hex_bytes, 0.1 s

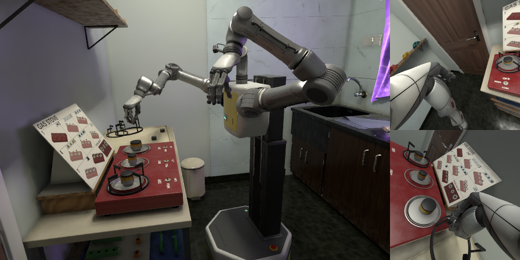R -364 324 1315, -8 100 1, -60 -4 -80, 0, tips 17 42 133, 26 56 135, 6 56 135, -11 46 60. L 80 128 814, 0 100 0, 53 0 85, 104, tips 9 10 133, 25 -112 135, 6 -113 135, -11 -113 131. Base. Camera 535, -1 28 96, 100 4 0

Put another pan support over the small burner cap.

90B8917CB7FD7D880AFFF800800800800800800800800800800800800800800800800800800000800800800800800800800800800800800800800800800
